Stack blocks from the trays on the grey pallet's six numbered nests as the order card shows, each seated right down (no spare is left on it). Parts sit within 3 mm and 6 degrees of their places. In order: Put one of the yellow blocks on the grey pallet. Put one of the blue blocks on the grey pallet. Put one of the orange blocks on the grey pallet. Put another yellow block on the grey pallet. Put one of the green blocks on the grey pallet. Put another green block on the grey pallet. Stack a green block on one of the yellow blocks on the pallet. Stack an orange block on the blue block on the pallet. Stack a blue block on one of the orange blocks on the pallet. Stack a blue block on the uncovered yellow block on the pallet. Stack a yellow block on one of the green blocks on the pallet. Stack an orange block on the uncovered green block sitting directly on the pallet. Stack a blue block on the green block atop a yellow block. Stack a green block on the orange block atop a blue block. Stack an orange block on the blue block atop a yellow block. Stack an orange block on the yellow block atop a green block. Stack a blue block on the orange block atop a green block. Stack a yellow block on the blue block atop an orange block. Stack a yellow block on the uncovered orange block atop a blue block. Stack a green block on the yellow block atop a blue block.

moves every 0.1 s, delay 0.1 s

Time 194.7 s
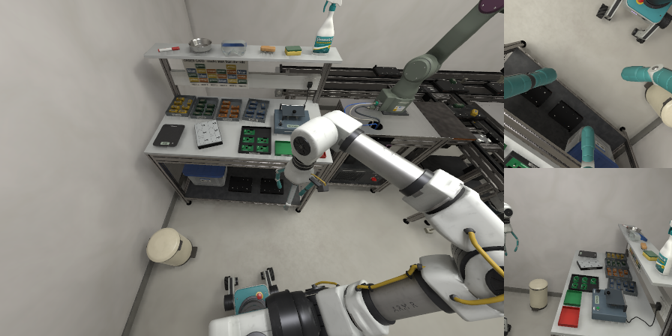C555 R534642319500600500401500484072t500460700i538522700m462522700e597576256

R499499499t500506500i495497500m505497500
Rt500503500i495497500m505497500
Rt500506499i493496499m507496499
R498499499t500501500i498499500m502499500
R497499498500499502500t500499500i499500500m501500500
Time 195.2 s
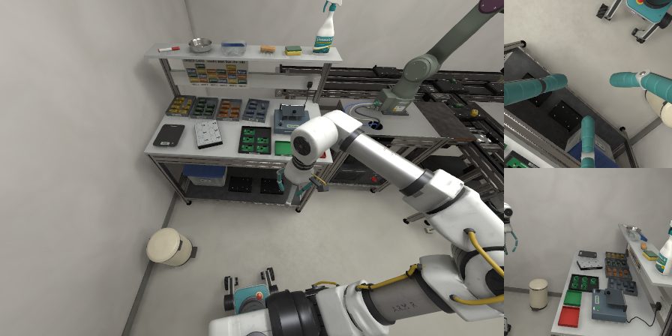C555 R534642319500600500401500484046t500471699i526515699m474515699e597576256

R494500498500497504500i501501500m499501500e506503499
R492500497500495506500e508504498
R489500497501494508500e509505496
R485499496501492511500e512507496
R481498495502490514500e514508495
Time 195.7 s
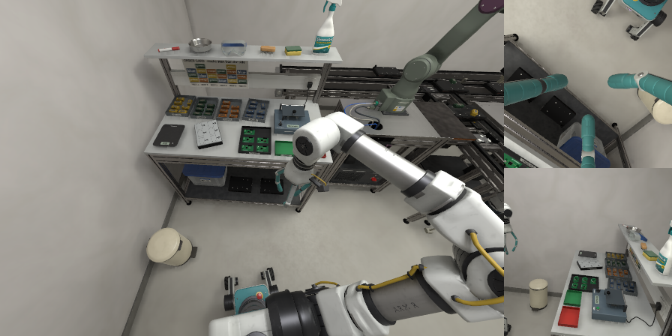C555 R531642319493600500403493479050t500469700i527516699m473516699e599577255

R479497496502489517500e516509494
R476495496504488519500e518511493
R473492496505487521500e520513492
R471489497507486524500e522514491
R469485498508486526500e524516491
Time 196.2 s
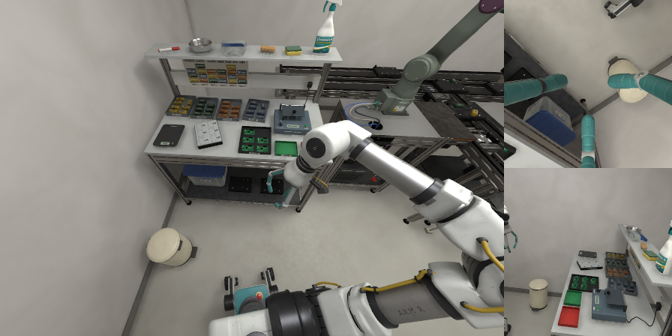C555 R520641318469595501412472463050t500469700i527516699m473516699e605580251

R469480499510487528500e526518490
R469475501512488530500e527520490
R471470505515489531500e528522489
R475465508517492533500e530525489
R479461512519495533500e530528489
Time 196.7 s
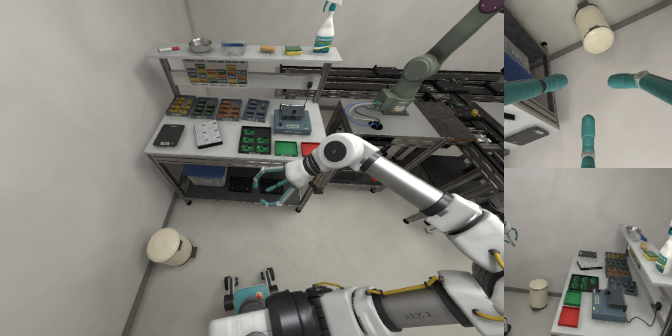C555 R506631319435576505436449443050t500469700i527516699m473516699e614587247

R486459517520498533500e531530490
R493458522521502532500e530533491
R500459527521506530500e531535491
R508464532521511528500e530537492
R516472537519515525500e528537494
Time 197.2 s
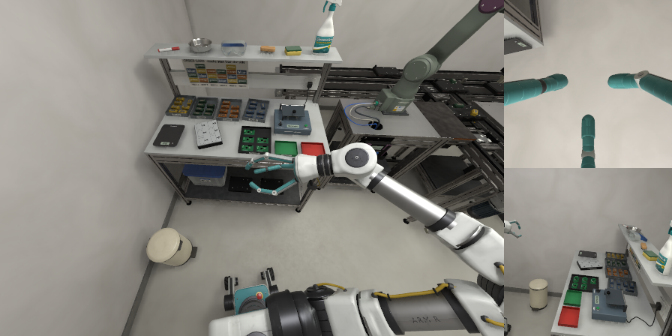C555 R500613328410538521460444427050t500469700i527516699m473516699e624598244

R522484542515519521500e526536495
R526498544510522515500e521532497
R525515544504523509500e515524499
R521530540497522503500e508513500
R515543534490520498500e500500501
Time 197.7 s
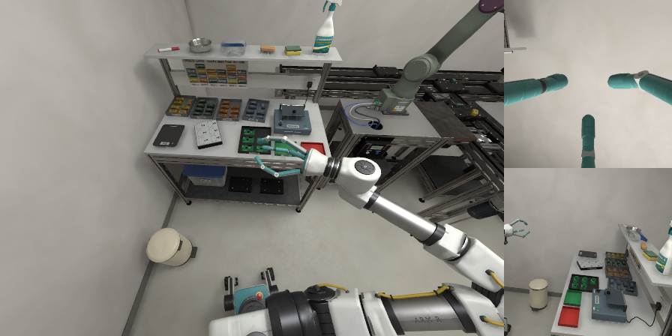C555 R509608347413511548455446429050t500468700i527516699m473516699e631608243

R509549528484518496500e492488502
R505549522479517495500e486478502
R505541517475518497500e483474500
R514525512473522501500e486479494
R530501506473527507500e498495485
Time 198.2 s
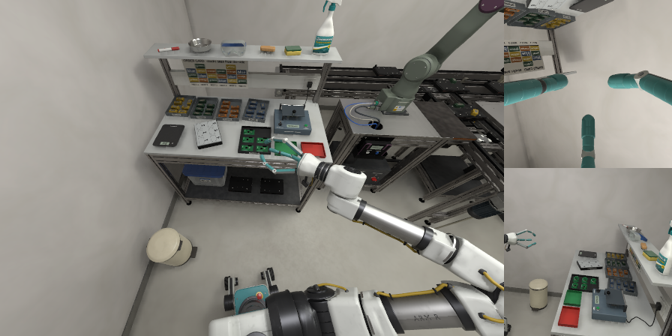C555 R515626359427527563438434457050t500468700i527516699m473516699e627602244

R546476498477531513500e512515477
R557461488480531517500e524535475
R561456479483529519500e530549480
R560459471485525519500e530557487
R555465465485522519500e528560494
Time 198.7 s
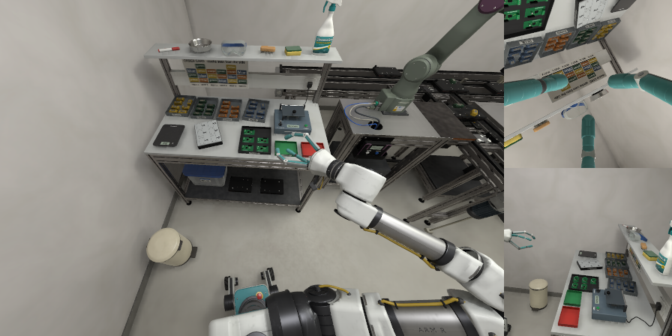C555 R536617358448536578446416503050t500468700i527516699m473516699e635614236

R549474461485518518500e524560502
R542484460484514517500e520559510
R533497463484510514500e516556518
R524510469484505511500e512554525
R512522477484499506500e508549533
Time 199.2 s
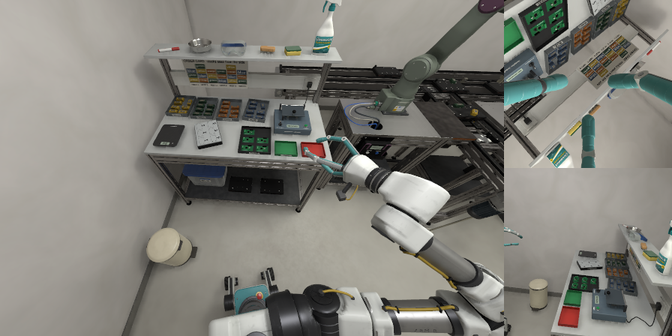C555 R555611344456542580470410531050t500468700i527516699m473516699e642636239

R500533487484493502500e504544539
R486541495485488498500e500537546
R473546501486483495500e495532549
R463548502488480492500e492524549
R457547500489478490500
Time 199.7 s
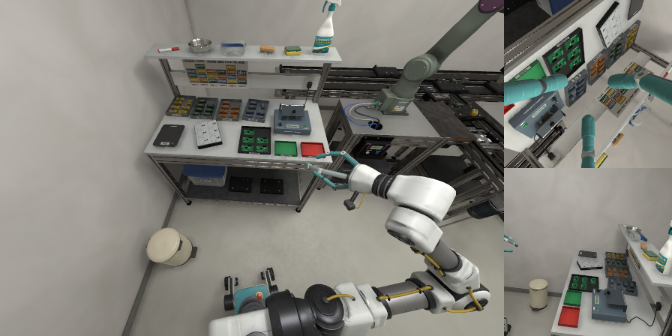C555 R552627339447556564466417544050t500468700i527516699m473516699e642652258

R453544497490477488500
R452542494491476487500e482507549
R452539491493475485500e487486531
R455536487494476484500e489478523
R458533483495476484500e484478527
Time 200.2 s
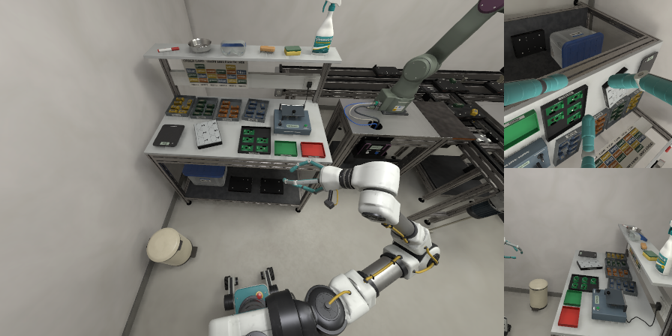C555 R534645336441572538440430539050t500468700i527516699m473516699e634654277

R461533483495477483500e483482530
R465531483496478482500e481480530
R470529482497479482500e479478528
R475526482497480482500e479476525
R480524483497481482500
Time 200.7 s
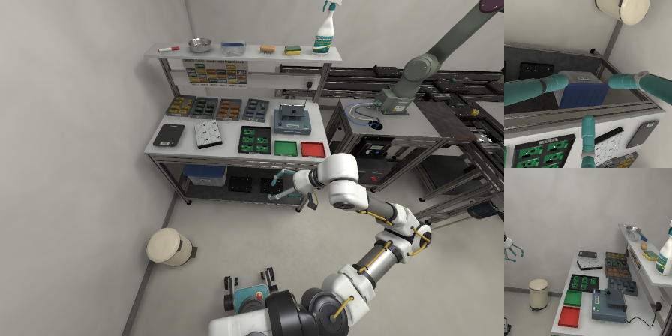C555 R521659328452586516416449520050t500468700i527516699m473516699e626645291

R485522484498483482500
R488520485498485482500
R492518486499486483500
R495516488499487484500e487466503
R498514489499489485500e490461497
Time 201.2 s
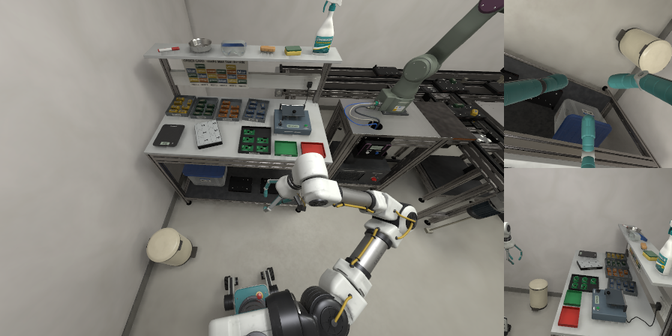C555 R517669322472596505404472501050t500468700i527516699m473516699e616639301

R500511490499490486500e492461494
R502510491499492487500e489472499
R503509494499493488500e490480501
R503506494500494489500e491483501
R503505494500495491500e491486501
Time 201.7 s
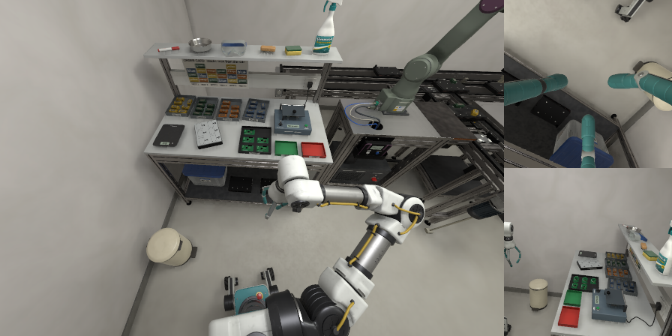C555 R519674318489599501401490489050t500468700i527516699m473516699e612625300

R502504495500496492500e495489500
R502503497499497494500e495493501
R502502497500498495500
R501500498500498497500
R500499498500499498500
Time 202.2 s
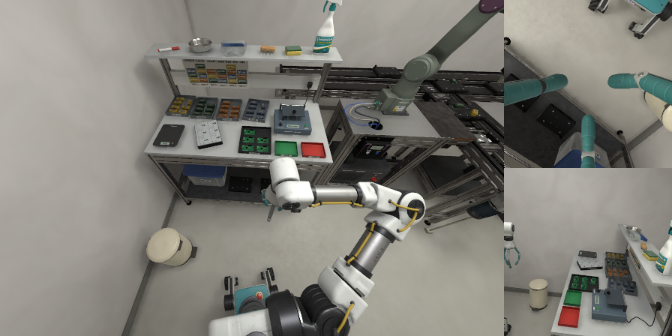C555 R521676317499600500401499484050t500468700i527516699m473516699e609622301

hold
hold
R499499499
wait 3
R499498499e503501497
Re503504498
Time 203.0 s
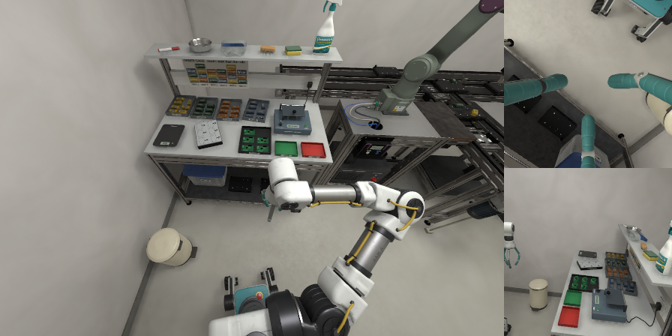C555 R522676317500600500401500483050t500468700i527516699m473516699e609621301

Re502507499
R499498498e501511501
Re501513502
Re500516504
Re499518505
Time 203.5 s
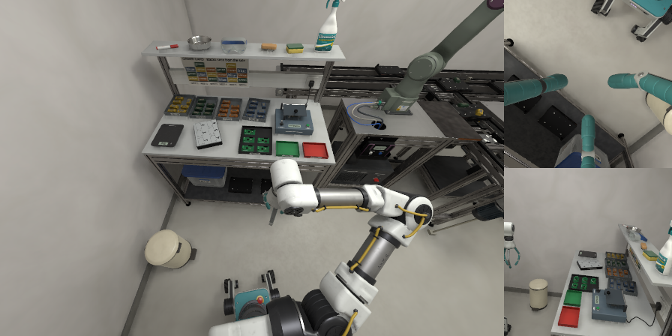C555 R523669310500600500401500483050t500468700i527516699m473516699e610618295

Re499520506
Re498520506
Re498520507
Re497520507
Re497521508
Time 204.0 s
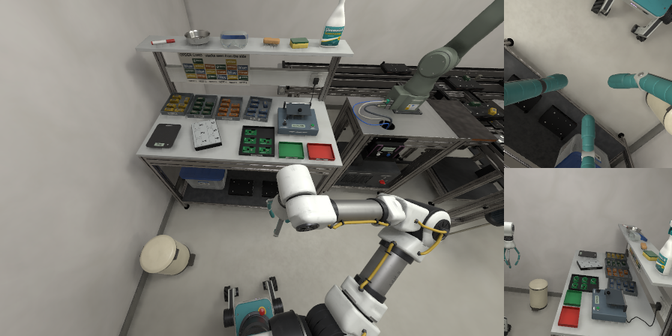C555 R525657297500600500401500483050t500468700i527516699m473516699e610613284

Re497520508
R499499499e497519508
Re498517507
hold
R499500499e499513506
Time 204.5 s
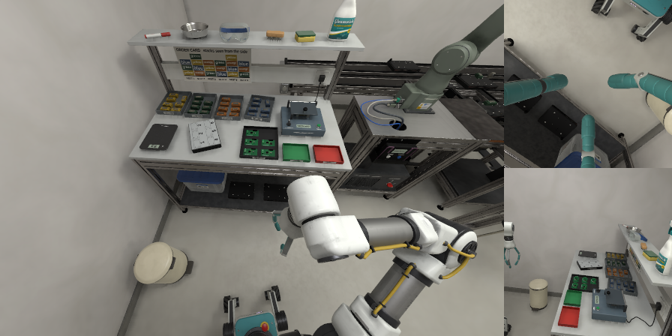C555 R528645282500600500401500483050t500468700i527516699m473516699e611607272

hold
hold
hold
hold
hold
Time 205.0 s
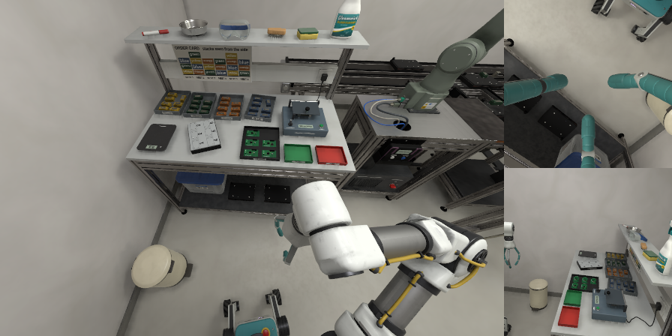C555 R528643279500600500401500483050t500468700i527516699m473516699e611606269

hold
hold
B503501500
B509504501
B516506502
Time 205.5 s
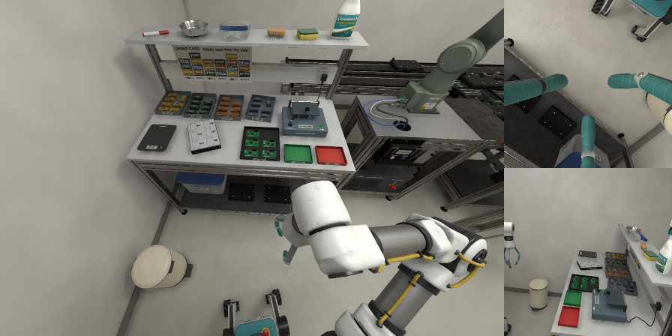C555 R528643279500600500401500483050t500468700i527516699m473516699e610606270

B523509503
B529511503
B535514503
B541516504
B546518505
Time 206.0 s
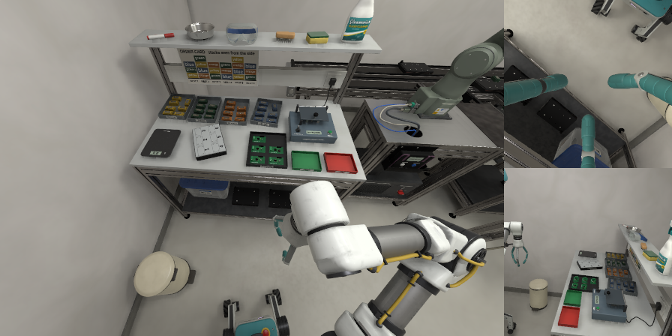C555 R527643279500600500401500483050t500468700i527516699m473516699e609606270

B550520506
B555521507
B559523507
B562524507
B564525507
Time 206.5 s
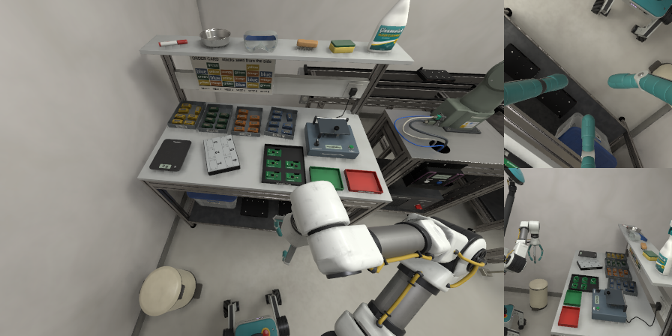C555 R528643279500600500401500483050t500468700i527516699m473516699e610605269

B567526507
B568527507
B569527508
B568527508
B568527508
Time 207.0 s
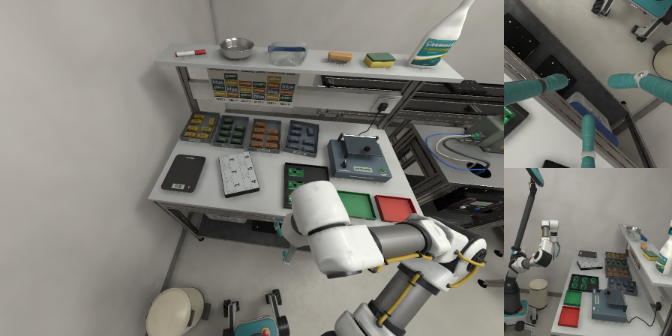C555 R528643279500600500401500483050t500468700i527516699m473516699e610605269

B567526507
B565525507
B562525507
R500499498 B559523507
B555522506
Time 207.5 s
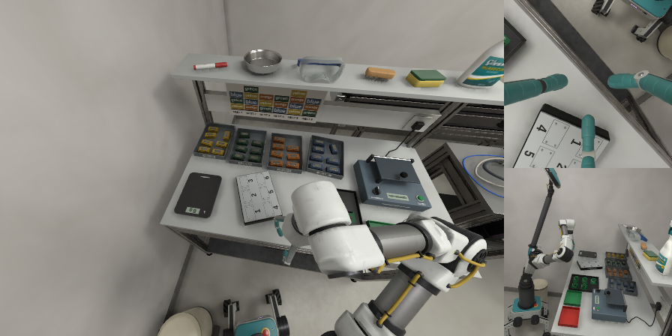C555 R528643279500600500401500483050t500468700i527516699m473516699e611606269

B550520506
B546518505
B541515505
B535514504
B529511503
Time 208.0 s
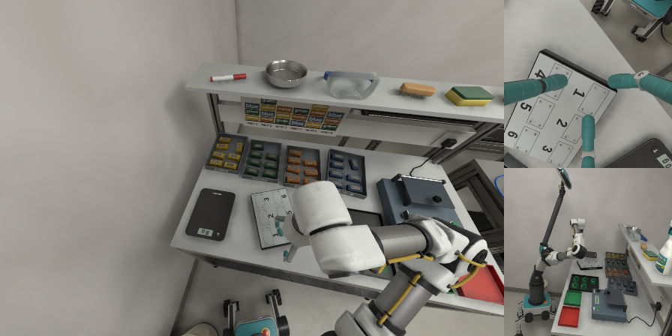C555 R529643278500600500401500483050t500468700i527516699m473516699e612606269

B523509502
B516506502
B509504501
hold
hold
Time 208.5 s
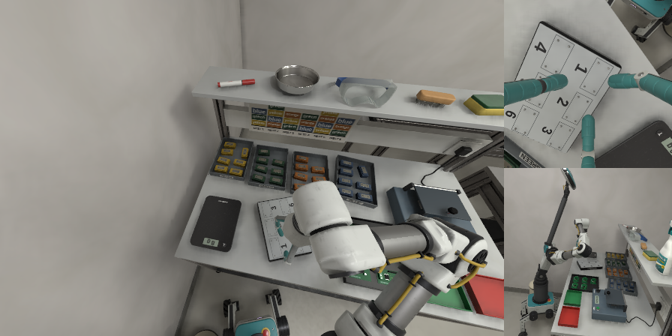C555 R529643279500600500401500483050t500468700i527516699m473516699e612606269

hold
hold
hold
hold
R496496504500498500500
R491494512500494500500
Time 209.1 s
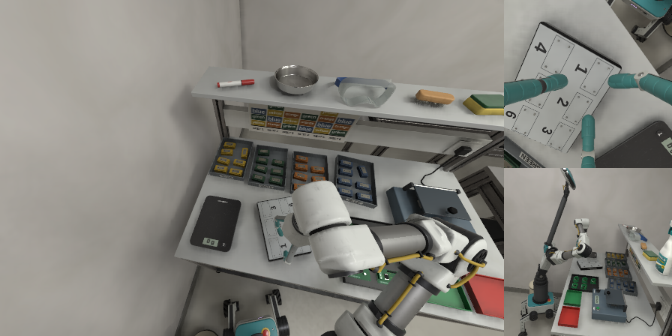C555 R528643279500600500401500483050t500468700i527516699m473516699e611606270

R483497527500488500500e483503517
R474503542500483499500e476500520
R467511556500478499500e469500524
R462517565500475500500e465500525
R459522569500473500500e461498524
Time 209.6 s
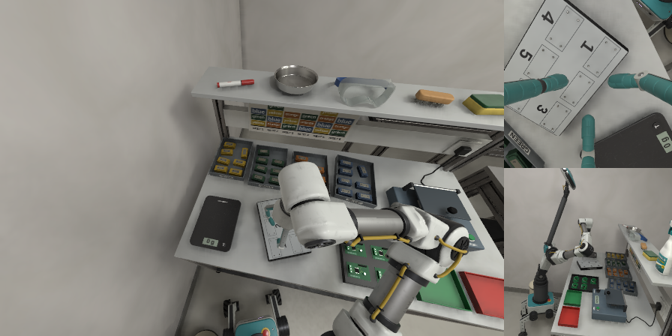C555 R520644293501600499407500464050t500468700i527516699m473516699e600605277

R459524571500473500500e458498523
R458524571501472500500e454497522
R459524571501472500500e449504526
R459523571501472500500e446512528
R458524571501472500500e441520530
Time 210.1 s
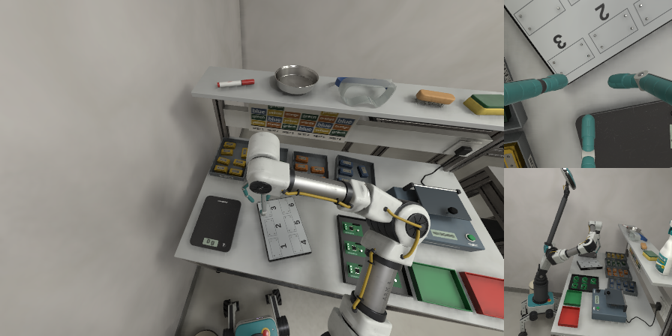C555 R504653321501600497426499433050t500468700i527516699m473516699e581605287

R458525572502472500500e437523529
R458524572502472500500e432526525
R459523570502472500500e426526520
R460524567501473500500e418528515
R465525559501476499500e419528508
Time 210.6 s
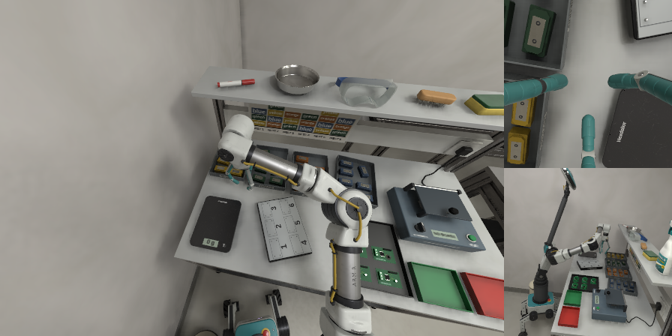C555 R488663349502600498456499410050t500468700i527516699m473516699e553613296

R471526548502479499500e427526503
R480523533502485499500
R488518519502489500500
R494510509
R498505503
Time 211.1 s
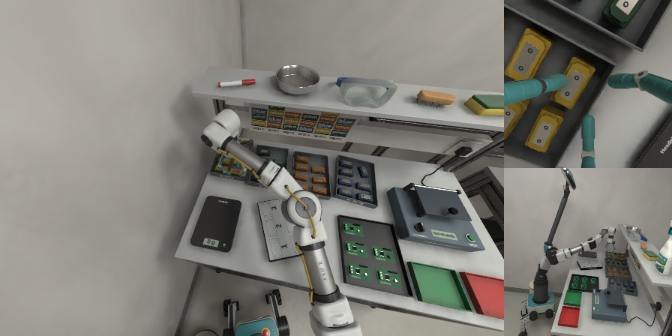C555 R480672365504600498479499402050t500468700i527516699m473516699e534621296

hold
hold
hold
R499506500501502500500t500497500i503501500m497501500
R498513501501504500500
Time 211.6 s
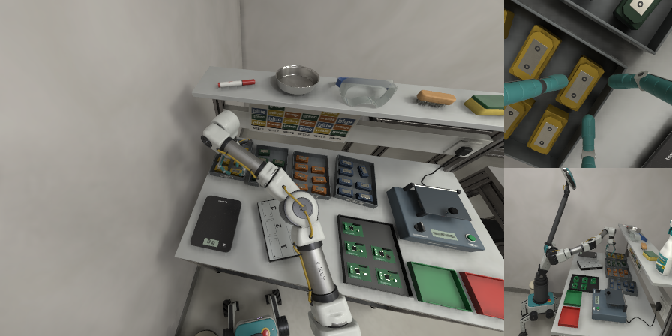C555 R479673366503600499481500402050t500468700i527516699m473516699e534621296

R498518501t500498500i502501500
R498519500500503500500
R499514499
R499507498
hold
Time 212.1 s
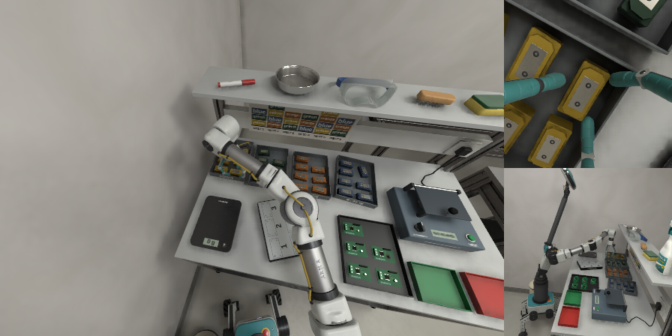C555 R479679367503600500477500403055t500466700i529516699m470517699e535625298

Ri500502500
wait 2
Ri501502501
hold
R500500498i501503501
hold
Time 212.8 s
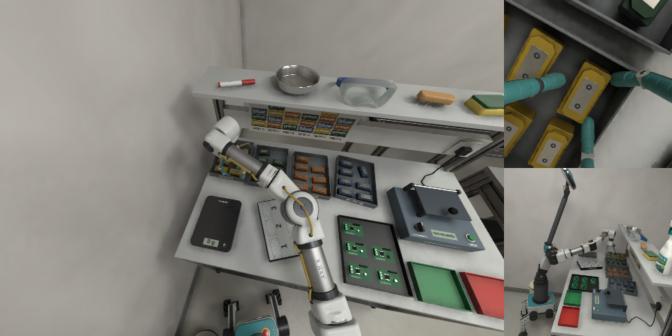C555 R479680367503600499477500403055t500466700i530517700m470517699e535625298

hold
Ri500502500
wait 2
Rt500506500i495497500m505498500
Rt500510500m509495500
Rt500505500i495497500m504498500
Ri495497500
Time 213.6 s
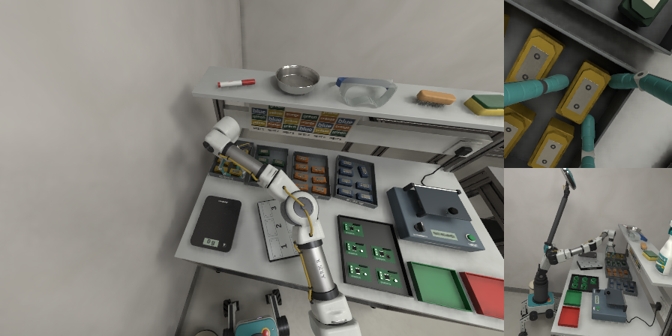C555 R479680367503600499477500403044t500472700i525515700m476514700e536625298

Rt500504499i495496499m504497499
Rt500508498i492495497m509494498
Rm508495498
R500498497t500509498i494494498
R500494497t500508498i498494499m502495499
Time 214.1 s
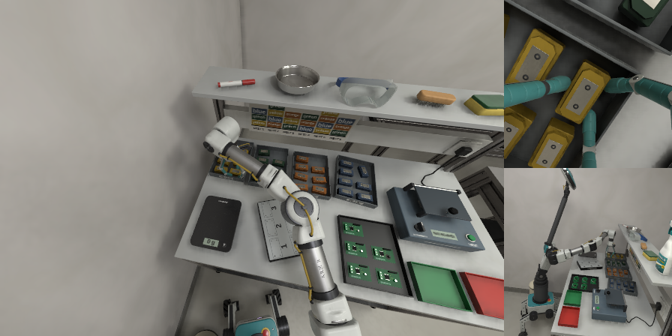C555 R479680367503600500477500403036t500473699i519514698m481514699e536625298

R500486497m500495499
R501477494500503500500i500494499m500494499
R504467488500508500500
R510466476501513500500e523475495
R518472461501518500500e547468495
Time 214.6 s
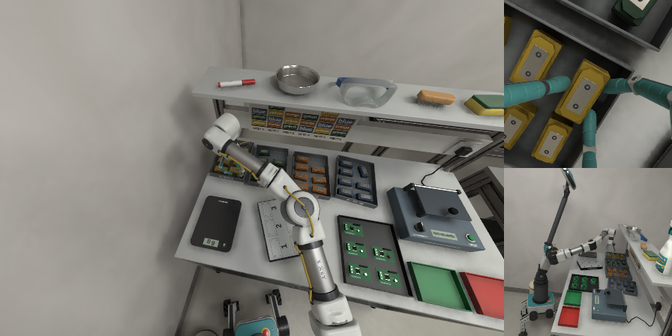C555 R480673365503600499472500404036t500472699i519513698m481513698e538620297

R525482446500521500500e567469493
R532490432499524500500
R536495423499527500500i501494500m500494500e578477486
R538496417499529500500e576478480
R538497415499529500500e571481476
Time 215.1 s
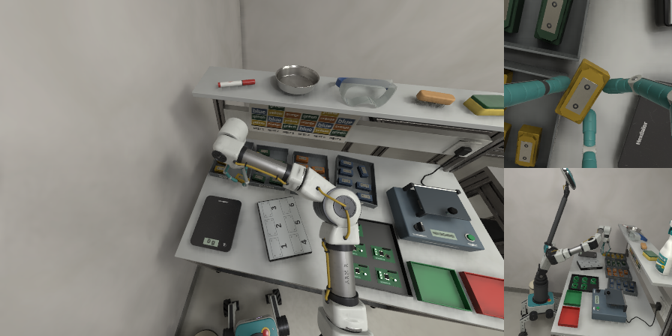C555 R490667343503600500445502417036t500472699i519513698m481513699e567608292

R538497415499529500500e566484473
R538497415499529500500e561484469
R539498416498530500500e558491470
R538497416498530500500
R538497416498530500500
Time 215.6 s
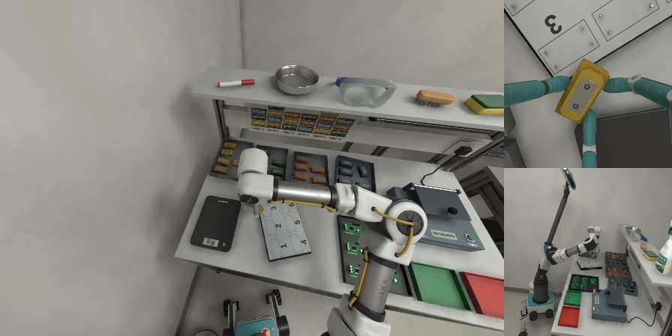C555 R505666311502600499417501445036t500472699i519513699m481513699e592602280

R536499420498528499500
R532504429499525499500
R525509443499520499500e534511482
R517513462499514500500e524517493
R509512478499509500500e515519502
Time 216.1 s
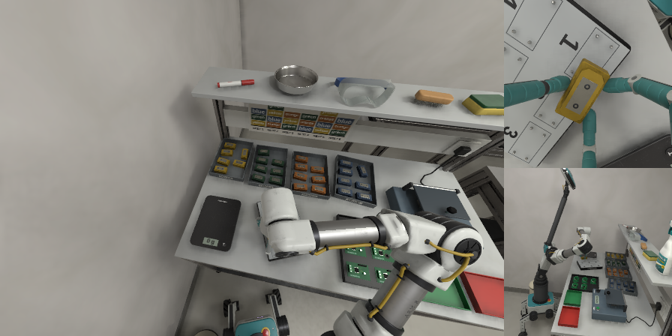C555 R518668283502600498403501476036t500472699i519513699m481513699e607603270

R503508490e509513503
R500504495
R499501498499501500500
hold
hold
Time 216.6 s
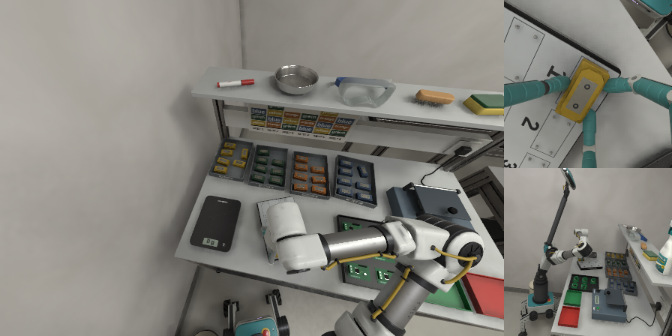C555 R520670279502600497402501482036t500472699i519513699m481513699e609605271

hold
hold
hold
R499498500
hold
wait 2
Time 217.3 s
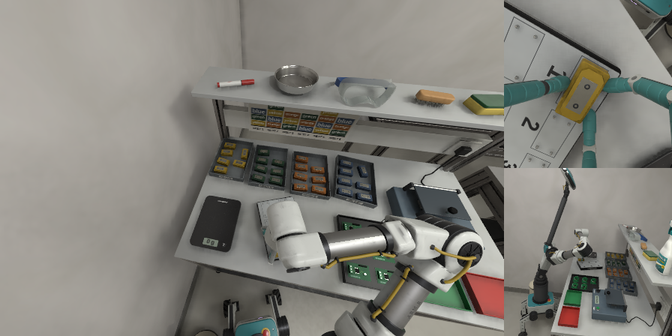C555 R520670280501600497402501482036t500472699i519513699m481513699e609605271

R498501500501500499500
R498502501502501499500
R498504500
R499505500
R499505499
R499505499
